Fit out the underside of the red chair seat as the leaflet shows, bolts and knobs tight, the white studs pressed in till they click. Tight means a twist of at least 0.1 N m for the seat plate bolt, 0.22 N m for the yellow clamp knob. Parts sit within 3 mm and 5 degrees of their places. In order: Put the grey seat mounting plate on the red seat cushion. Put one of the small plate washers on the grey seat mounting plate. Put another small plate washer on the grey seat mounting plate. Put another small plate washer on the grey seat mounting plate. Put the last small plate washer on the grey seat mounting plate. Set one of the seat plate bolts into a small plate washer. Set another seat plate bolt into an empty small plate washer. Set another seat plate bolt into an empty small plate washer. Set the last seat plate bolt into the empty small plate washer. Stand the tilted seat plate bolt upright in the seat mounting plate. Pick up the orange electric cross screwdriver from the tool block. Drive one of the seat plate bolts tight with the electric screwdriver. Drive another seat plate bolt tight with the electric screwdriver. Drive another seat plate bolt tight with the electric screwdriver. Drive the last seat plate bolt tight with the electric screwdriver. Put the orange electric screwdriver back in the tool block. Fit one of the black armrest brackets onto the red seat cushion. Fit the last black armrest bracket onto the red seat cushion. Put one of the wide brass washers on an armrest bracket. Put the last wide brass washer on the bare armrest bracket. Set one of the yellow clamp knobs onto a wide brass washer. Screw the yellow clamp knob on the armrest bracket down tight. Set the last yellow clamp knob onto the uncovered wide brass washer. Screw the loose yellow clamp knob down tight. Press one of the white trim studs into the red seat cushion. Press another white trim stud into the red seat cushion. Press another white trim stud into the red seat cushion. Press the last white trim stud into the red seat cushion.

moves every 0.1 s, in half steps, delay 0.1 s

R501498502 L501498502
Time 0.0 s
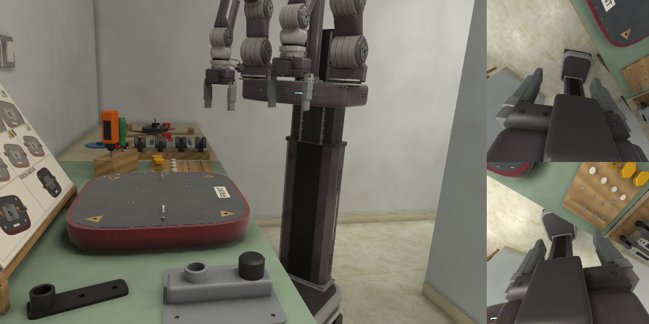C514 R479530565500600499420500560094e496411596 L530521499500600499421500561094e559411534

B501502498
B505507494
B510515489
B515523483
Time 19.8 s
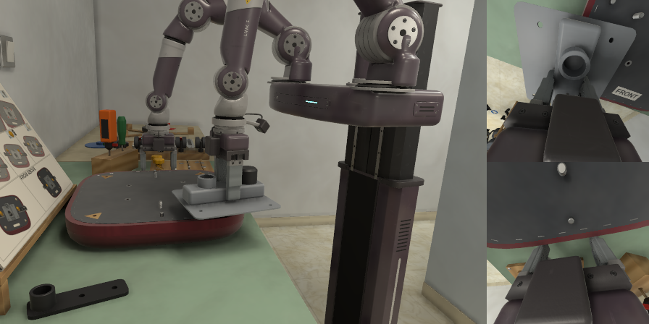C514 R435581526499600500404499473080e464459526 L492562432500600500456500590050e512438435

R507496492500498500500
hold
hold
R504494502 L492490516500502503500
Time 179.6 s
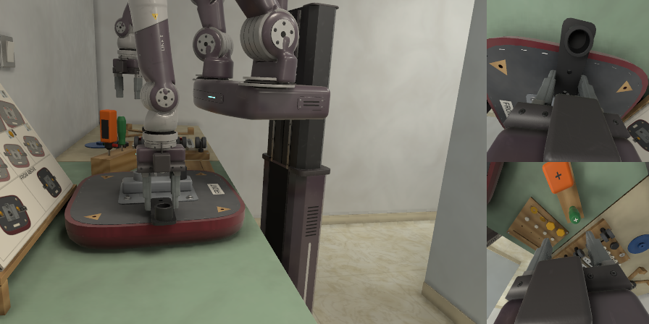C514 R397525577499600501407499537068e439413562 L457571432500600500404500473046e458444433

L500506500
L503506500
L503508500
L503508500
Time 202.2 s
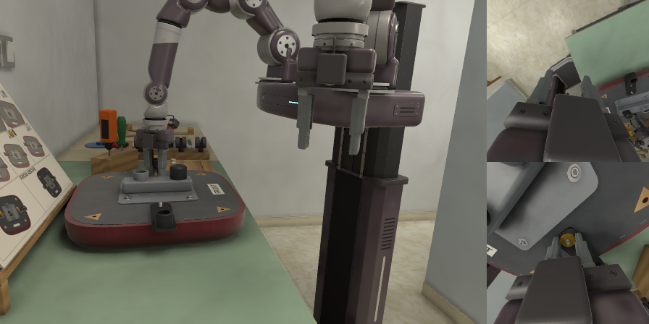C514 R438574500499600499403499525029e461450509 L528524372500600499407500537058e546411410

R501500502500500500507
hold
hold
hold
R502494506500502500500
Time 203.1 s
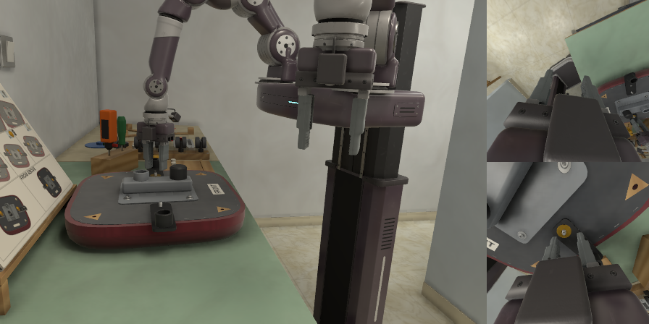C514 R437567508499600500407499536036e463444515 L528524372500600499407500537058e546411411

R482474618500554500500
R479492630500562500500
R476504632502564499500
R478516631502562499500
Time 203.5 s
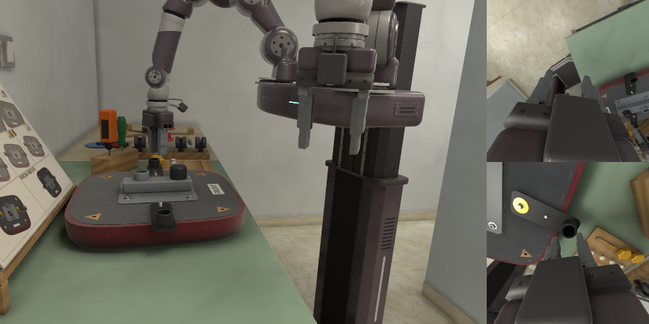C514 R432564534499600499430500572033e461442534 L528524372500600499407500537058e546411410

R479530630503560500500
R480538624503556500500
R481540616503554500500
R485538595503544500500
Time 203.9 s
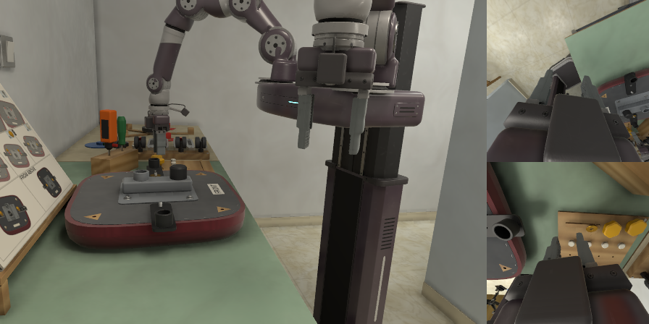C514 R428571558499600499461501592033e459448548 L528524372500600499407500537058e546411410

R491532563503530500500
R496524534501516502500
R500518513501506502500
R501510504
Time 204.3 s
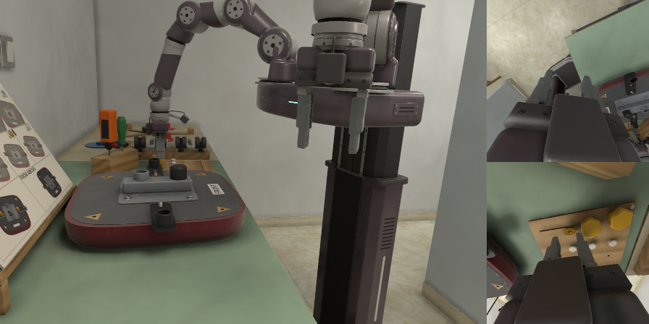C514 R427577569499600499480501598033e458457558 L528524372500600499407500537058e546411410

R503504500
hold
hold
R502512499
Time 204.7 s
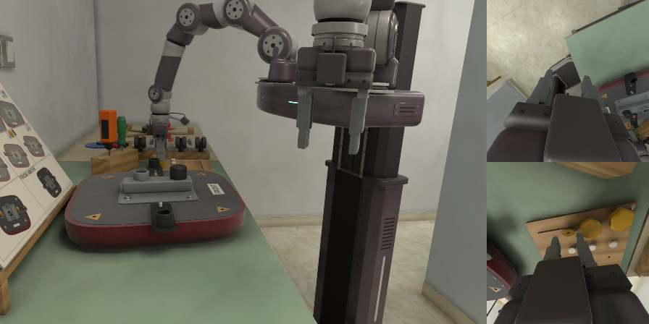C514 R427578570499600500480500598033e458458558 L528524372500600499407500537058e546411410

R500524497
R500526500
R501520502
R501512504
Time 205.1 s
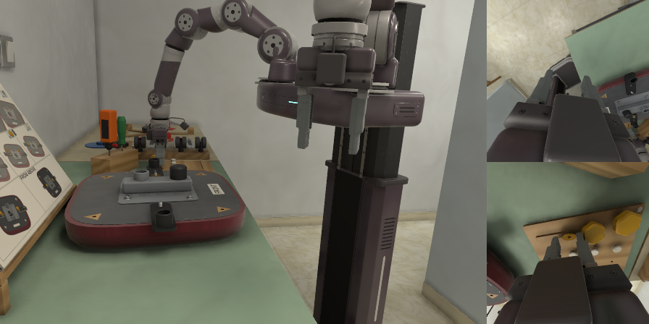C514 R426584569499600500480500598033e456463558 L528524372500600499407501537058e546411410

R501506504
R501504502
R501506502
hold
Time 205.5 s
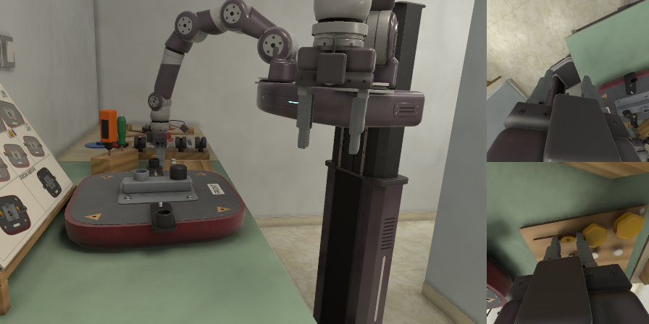C514 R426585570499600500480500598033e456464559 L528524372500600499407500537058e546411410

hold
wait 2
R502500499
hold
hold
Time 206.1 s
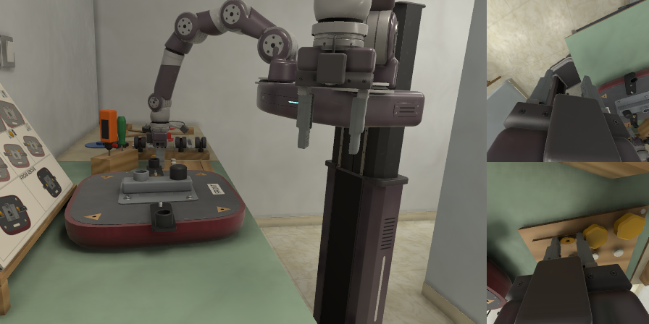C514 R426586570499600500480500598034e456465559 L528524372500600499407500537058e546411410

hold
R503502500
R503502500500500500497
R502500499500500500496
hold
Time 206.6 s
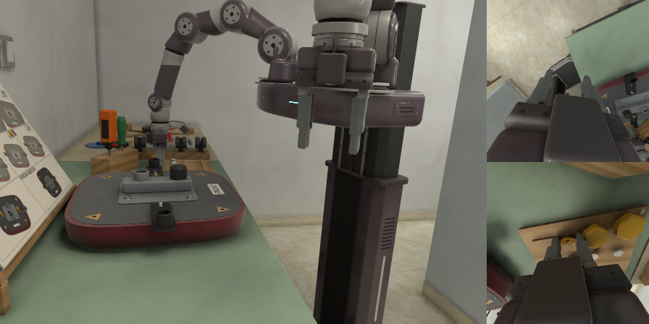C514 R426586570499600500480500598030e456465559 L528524372500600499407500537058e546411410

R501500502500500500497
hold
R503502500500502500497
hold
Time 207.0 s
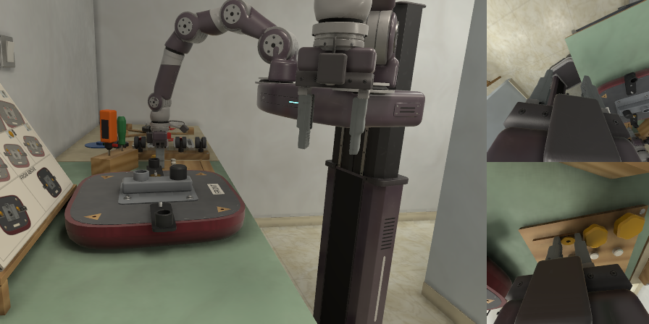C514 R426585570499600500480500598027e456465559 L529524372500600499407500537058e546411410

R501502502500500500500
R501502502500500500497
hold
R503502500500500500497
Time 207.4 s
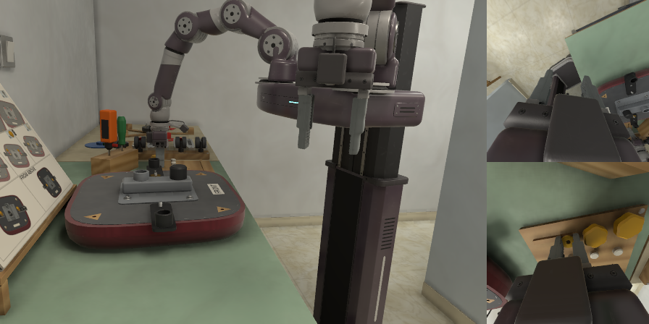C514 R426585570499600500480500598021e456465559 L528524372500600499407500537058e546411410

R503500500
R503500500500500500497
hold
R503500500500500500497
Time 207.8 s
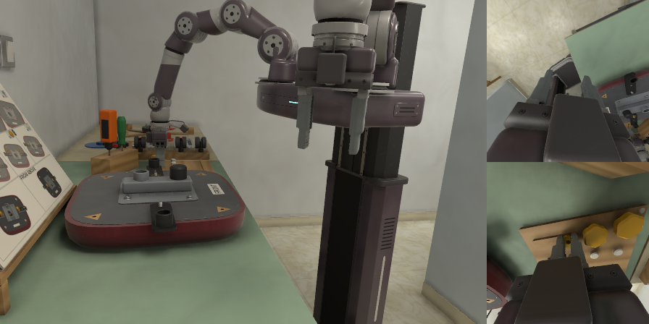C514 R426585570499600500480500598015e456465559 L528524372500600499407500537058e546411410

hold
R503500500500500500497
hold
R501500502500500500497
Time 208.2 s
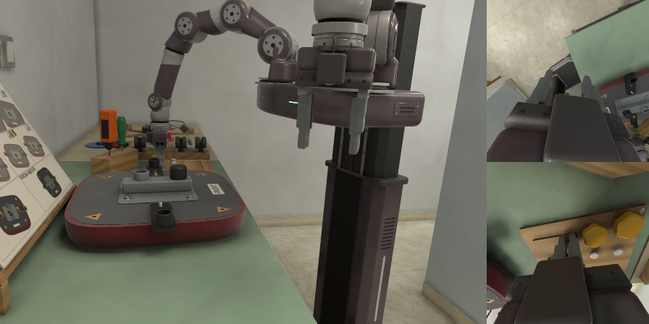C514 R426585570499600500480500598008e456465559 L528524372500600499407500537058e546411410

hold
hold
hold
R502500499
R499500496
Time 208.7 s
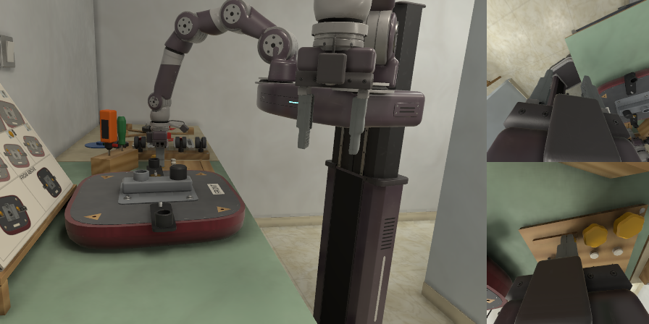C514 R426585570499600500480500598000e456465559 L528524372500600499407500537058e546411410

R497500492
R495500491
R497500490
R497500490
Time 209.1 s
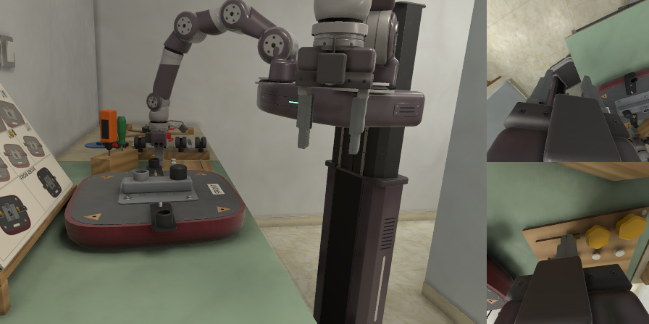C514 R425585568499600500480500598000e456465558 L528524372500600499407500537058e546411410

R495500491
R497500492
R498500494
hold
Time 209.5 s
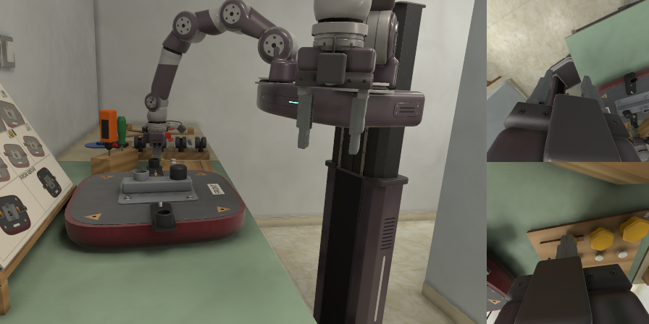C514 R424585566499600500480500598000e455465556 L528524372500600499407500537058e546411410

hold
hold
R503494500
R503490500
R502482503
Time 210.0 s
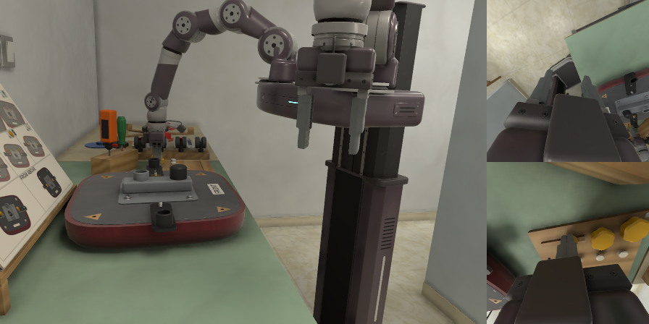C514 R424585566499600500480500598000e455465556 L528524372500600499407501537058e546411410

R505474504500500500537
R506470505
R506472505
R504482505
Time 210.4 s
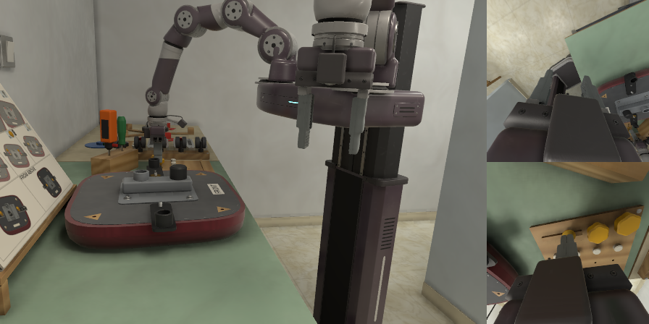C514 R425580567499600500480499598000e456460556 L528524372500600499407500537058e546411411

hold
hold
hold
hold
hold
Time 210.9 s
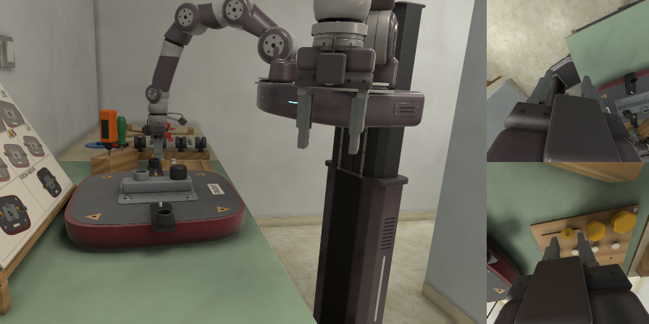C514 R425578567500600500480500598037e457459556 L528524372500600499407501537058e546411410

R503512500
R503528500
R503534500
R502528499
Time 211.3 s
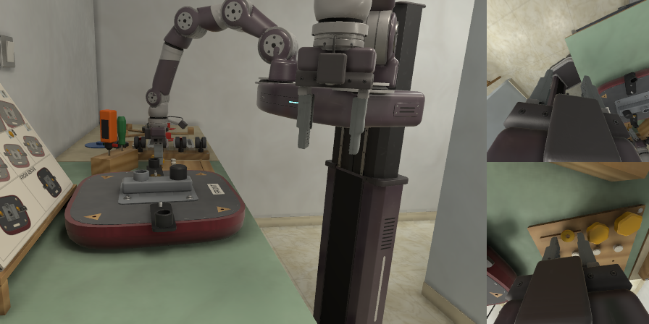C514 R426583567500600500480500598037e456461557 L528524372500600499407500537058e546411410

R503516498
hold
R503498500
hold
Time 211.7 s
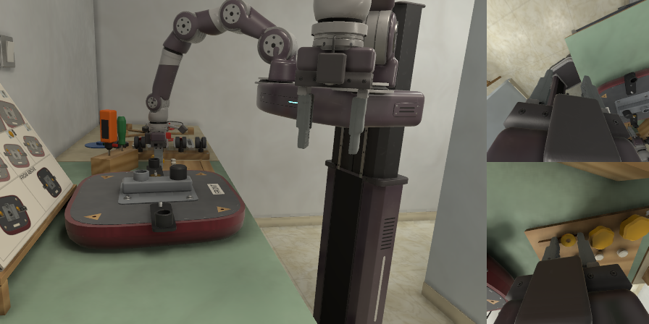C514 R426586567500600500480500598037e455465557 L528524372500600499407500537058e546411410

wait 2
R501500502
hold
R503502500
hold
R502500499500500500497
R502500499500500500496
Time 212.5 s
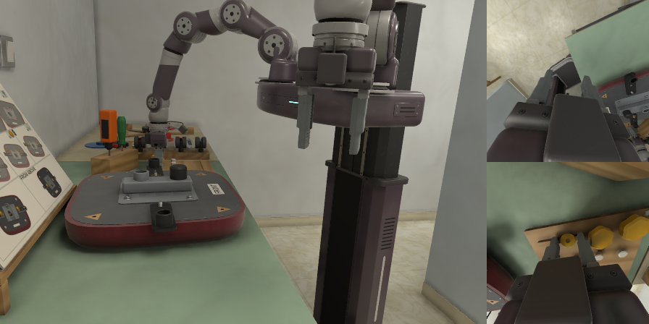C514 R426586567499600500480500598034e455465557 L528524372500600499407500537058e546411410

R503500500500500500497
hold
R503500500500500500497
hold
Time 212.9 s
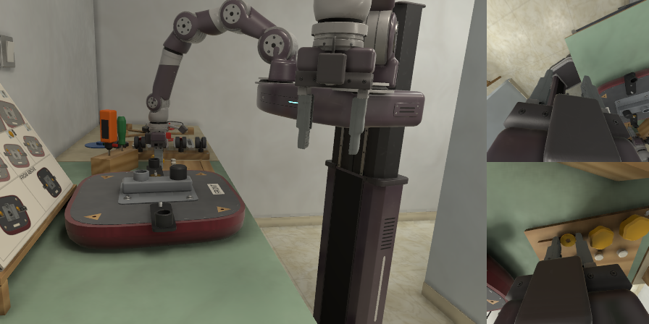C514 R426586567499600500480500598029e455465557 L528524372500600499407500537058e546411410

hold
hold
R504482492500498500500
R507464477500496500500
R514450449500490500500
